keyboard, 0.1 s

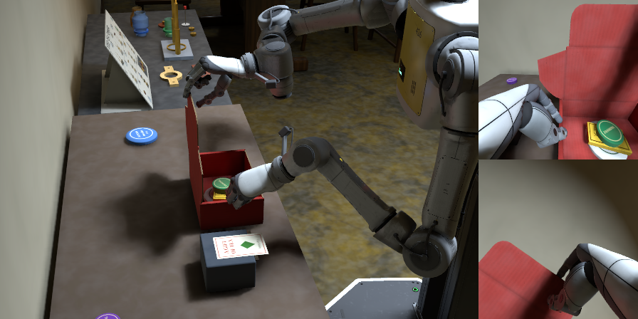R -111 654 1397, -66 74 -12, -73 -67 -13, 17, tips 14 24 134, 17 66 136, 7 47 80, -11 44 71. L 2 853 1251, -29 82 50, 88 2 48, 3, tips 16 -37 134, 17 -65 136, 7 -47 80, -11 -43 71. Base. Camera 948, 0 51 86, 100 -1 0

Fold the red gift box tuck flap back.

R> x6 thumb 1 1 0 index 1 -2 0 L> z3
